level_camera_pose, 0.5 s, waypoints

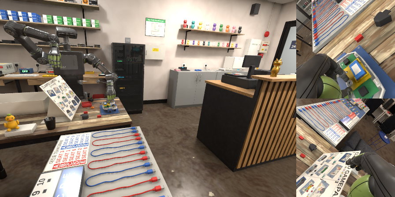R -710 137 1132, 0 100 0, 41 0 -91, 96, tips 15 -12 123, 21 106 124, 4 106 125, -13 107 122, -28 104 102. L -326 440 1152, 0 100 2, -29 -2 96, 2, tips 13 -36 123, 16 -62 124, 6 -44 66, -10 -40 58, -22 -40 53. Base. Camera 1244, 1 32 95, 100 -4 0
R323534533500600500541500409096t500500500i500500500m500500500r500500500l500500500 L419610538500600502471498596002t500500500i500500500m500500500r500500500l500500500 B500500500

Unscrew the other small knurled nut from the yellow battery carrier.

L418610537501600501536499593000t504487496i502511496m500501503r500500503l501501502
